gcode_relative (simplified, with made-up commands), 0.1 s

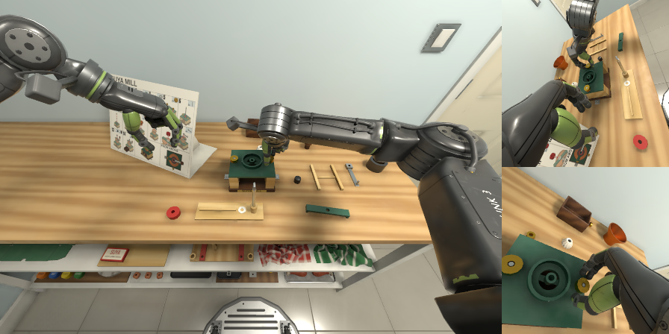R 534 -60 101, 1 0 -100, 97 -25 1, 34, tips 19 22 125, 23 71 125, 6 72 125, -10 40 66, -21 39 59. L 430 212 241, -1 0 -100, -43 90 0, 35, tips 15 -22 124, 24 -72 125, 6 -72 125, -10 -40 66, -21 -39 60. Base. Head 0 46. Camera 104 2 498, 70 0 -72, 0 -100 0

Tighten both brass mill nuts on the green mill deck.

T1 G91 G1 X0.0 Y0.0 Z0.0 A0.0 B0.0 C0.0 S33.9
